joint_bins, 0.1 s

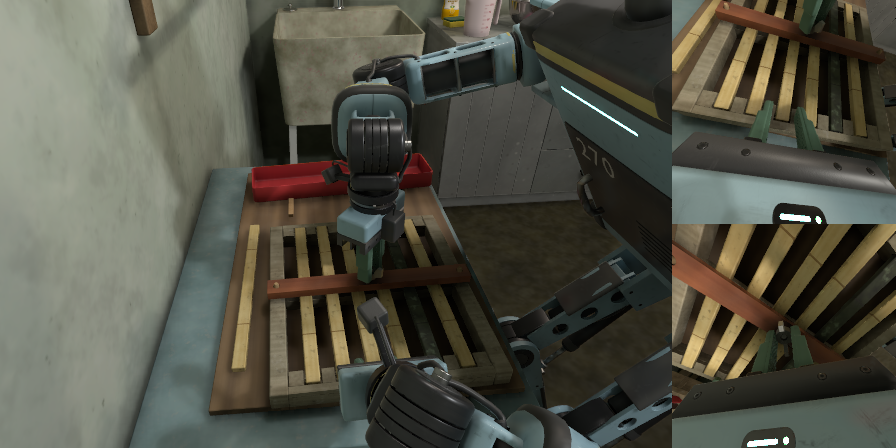R joints 109 13 -81 97 -103 98 123, 472 0 73, 0 -1 -100, -66 -75 1, 20. L joints 62 43 -30 103 -86 77 -57, 493 168 53, 0 -77 -64, -100 0 0, 31. Torso joints 315. Base. Camera 583 540 539, -9 -82 -57, -99 12 -1

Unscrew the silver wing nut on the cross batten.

130 128 126 127 131 126 93 0 128 128 128 128 128 128 128 72 128 128 128 128
